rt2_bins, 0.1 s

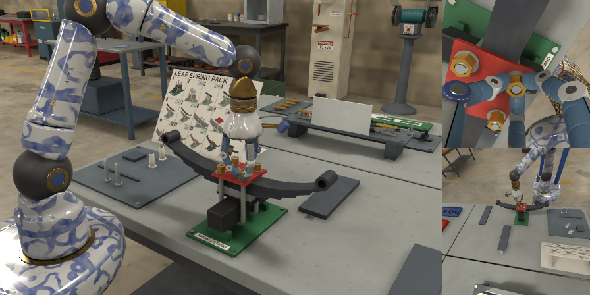R 403 -256 1032, -1 0 -100, -100 9 1, 14, tips 0 -16 146, 14 7 147, -12 8 146. Base. Camera -306 -750 1441, 73 57 -38, 61 -79 -2

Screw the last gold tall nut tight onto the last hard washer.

0 128 128 128 127 127 123 255 128 125 129 132 131 130 124 131 130 128 128 128
